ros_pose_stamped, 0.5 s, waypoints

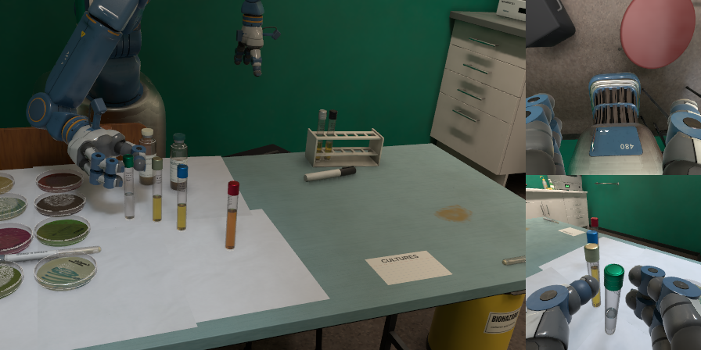R -7 -659 102, 53 -82 -21, -84 -54 0, 29, tips 0 -26 116, 15 25 118, -15 25 118. L 448 -7 125, 0 0 -100, 0 -100 0, 115, tips 0 72 116, 15 -71 117, -15 -71 117. Camera -113 -1577 513, 34 84 -41, 94 -34 8
right_pose: {position: {x: -0.0066, y: -0.6586, z: 0.1023}, orientation: {x: 0.682, y: -0.374, z: 0.552, w: 0.300}}
right_gripper: {position: 0.0285}
right_thumb: {thumb_x: 0.0000, thumb_y: -0.0263, thumb_z: 0.1158}
right_index: {index_x: 0.0153, index_y: 0.0248, index_z: 0.1175}
right_middle: {middle_x: -0.0153, middle_y: 0.0248, middle_z: 0.1175}
left_pose: {position: {x: 0.4477, y: -0.0065, z: 0.1249}, orientation: {x: -1.000, y: 0.000, z: 0.000, w: 0.000}}
left_gripper: {position: 0.1146}
left_thumb: {thumb_x: 0.0000, thumb_y: 0.0720, thumb_z: 0.1156}
left_index: {index_x: 0.0152, index_y: -0.0707, index_z: 0.1173}
left_middle: {middle_x: -0.0152, middle_y: -0.0707, middle_z: 0.1173}

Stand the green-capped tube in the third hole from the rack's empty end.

right_pose: {position: {x: -0.0064, y: -0.6585, z: 0.1023}, orientation: {x: 0.683, y: -0.374, z: 0.552, w: 0.299}}
right_gripper: {position: 0.0120}
right_thumb: {thumb_x: 0.0000, thumb_y: -0.0179, thumb_z: 0.1159}
right_index: {index_x: 0.0153, index_y: 0.0157, index_z: 0.1178}
right_middle: {middle_x: -0.0153, middle_y: 0.0157, middle_z: 0.1178}
left_pose: {position: {x: 0.4477, y: -0.0065, z: 0.1248}, orientation: {x: -1.000, y: 0.000, z: 0.000, w: 0.000}}
